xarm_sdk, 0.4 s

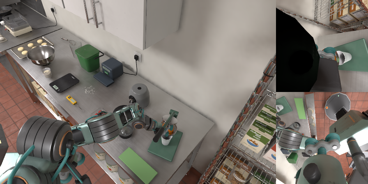R 323 -4 705, -4 16 -99, -51 -85 -12, 40. L 665 374 279, 88 -4 -46, -46 -24 -86, 40. Camera 485 -211 1181, 1 70 -71, 100 -2 0
right.set_servo_cartesian([322.6, -4.1, 704.5, -173.2, 6.9, -29.9])
right.set_gripper_position(850)
left.set_servo_cartesian([664.9, 374.2, 278.8, -118.5, -13.1, -85.3])
left.set_gripper_position(850)

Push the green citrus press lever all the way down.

right.set_servo_cartesian([322.3, -3.9, 704.6, -173.2, 6.9, -29.9])
left.set_servo_cartesian([648.4, 372.4, 255.3, -129.4, -1.9, -92.4])
